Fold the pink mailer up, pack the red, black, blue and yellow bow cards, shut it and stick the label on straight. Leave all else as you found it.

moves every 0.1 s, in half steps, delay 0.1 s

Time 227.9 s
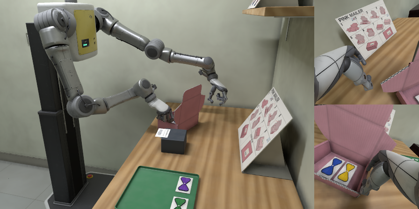C520 R513640561516596522578501437019t516524619i518570620m507548571r490544563e414600514 L587625591480595476422500563023t515477622i517422623m507453581r489457571e497551632

Rm500499504r500500503 L487502481497500501500
Rt499500503m500499504r500500503 L468500456494500504500t500501500i500499500
Rm500500503r500500503 L450500466489500508500
Ri498508503m500500502 L448496502486500511500
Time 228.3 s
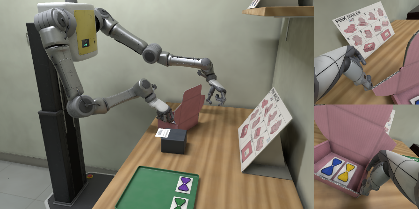C520 R513640561516596522578501437019t515523619i518571620m507547576r489544567e414600514 L581625585478594473422500563024t515477622i517421623m507453581r489457571e491562634

Rm500500502r500499502 L451498530482500516500t500502500i500498500
L458496538481500517500t500501500i500499500
L461496531478500518500t499504500i499498500
Rt500499503m500500501r500500501 L459498521477500520500t500503500i499500500
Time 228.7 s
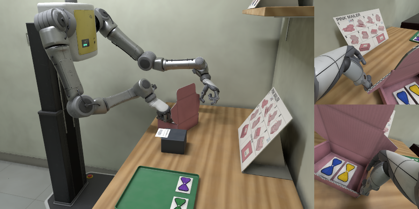C520 R513640561516596521578501438020t515523619i518572620m507547578r490543569e414599514 L572624591469587461422501563024t515477622i517420623m507453581r489457571e484572641

L456498510476500522500t499506500i500498500
L454498498476500522500t499505500i500501500
L455500488478500518500i500501500
L459500479479500517500t500502500i500501500
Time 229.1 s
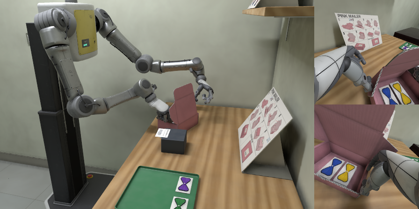C520 R513640560516596521578501438020t515523619i518572620m507547578r490544570e414599514 L562623591458574448422500563028t515480622i517420623m507453581r489457571e479577644

L465504475482500516500t499500500
L472504469485500513500t500495500i501506499m500500498r500500499
L480506471489500508500t501489499i502512497m500500496r500500497
L491504476493500506500t501482496i503518494r500500497
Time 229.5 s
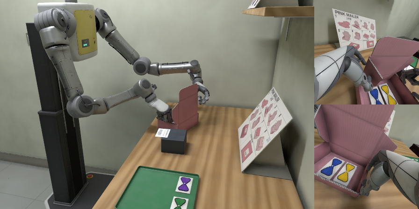C520 R513640560516596521578501438020t515523619i518572620m507547578r490544570e415599513 L556623586452564440422500563019t516475621i518426622m507453579r489457570e477580642

L499504484t500490498i501508497m500500497r500500497
L503502488t500493500i500504500m500500497r500500497
L505502494t499494500i500503501m500500497r500500497
L507504494t500494499i501505500m500500497r500499497
